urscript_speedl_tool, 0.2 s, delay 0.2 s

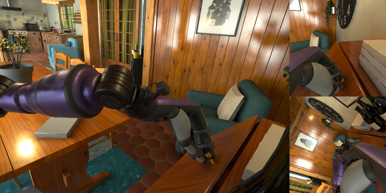R -336 27 167, -24 -1 97, 93 28 23, 168, tips 26 -19 216, 37 182 218, 7 183 219, -22 184 213, -49 181 180. L 201 345 389, 53 79 -32, -62 10 -78, 0, tips 21 -72 215, 37 -94 220, 7 -89 217, -22 -88 213, -48 -92 191. Camera 1329, 2 39 92, 100 -6 0

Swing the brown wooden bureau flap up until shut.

speedl(in_tool([0.000, 0.000, 0.000, 0.00, 0.00, 0.00]), a=5) # right
rq_move(0) # right
set_thumb([0.000, 0.000, 0.000]) # right
set_index([0.000, 0.000, 0.000]) # right
set_middle([0.000, 0.000, 0.000]) # right
set_ring([0.000, 0.000, 0.000]) # right
set_little([0.000, 0.000, 0.000]) # right
speedl(in_tool([0.002, 0.006, 0.019, 0.00, 0.00, 0.00]), a=5) # left
rq_move(255) # left
set_thumb([0.000, 0.000, 0.000]) # left
set_index([0.000, 0.000, 0.000]) # left
set_middle([0.000, 0.000, 0.000]) # left
set_ring([0.000, 0.000, 0.000]) # left
set_little([0.000, 0.000, 0.000]) # left
